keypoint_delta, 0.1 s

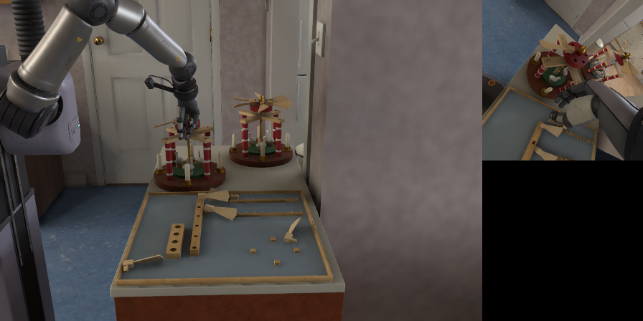R -161 405 1273, -15 95 -28, 24 30 92, 15, tips 12 26 104, 20 53 105, 5 53 105, -8 34 55. Base. Camera 598, 0 35 94, 100 1 0

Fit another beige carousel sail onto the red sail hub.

R530526459450480491467493488t500500500i500500500m500500500r500500500 B500500500
